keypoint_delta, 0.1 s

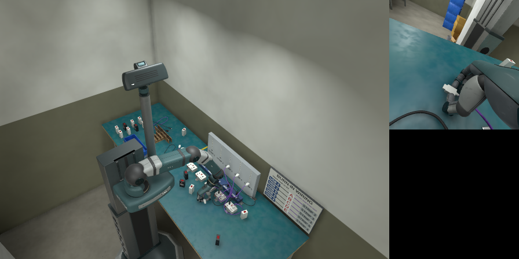R 81 1622 1134, 5 97 -25, -98 0 -20, 9, tips 17 25 106, 19 54 108, 6 44 74. Base. Camera 1617, 1 65 76, 100 -1 0

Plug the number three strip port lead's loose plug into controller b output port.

R501502500495501499503501501t500504499i500498498m500500498 B500500500
